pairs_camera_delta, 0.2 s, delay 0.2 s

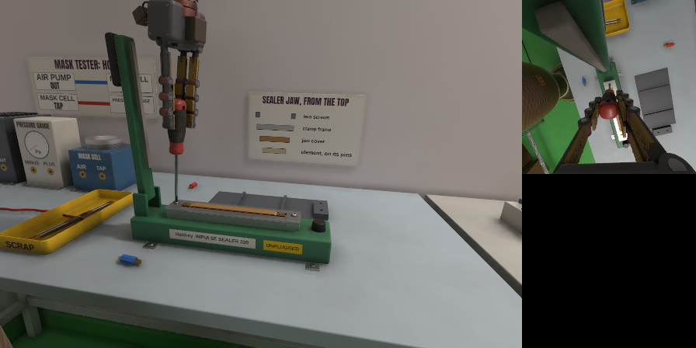R -155 -106 518, -10 95 30, 39 -24 89, 31. Base. Camera 296, 3 -96 -29

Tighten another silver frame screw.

position x=-2 y=-1 z=+1 rotation rx=-4.6 ry=+48.2 rz=+14.8 grip=-31 | base forward=+0 left=+0 turn_left=+0.0
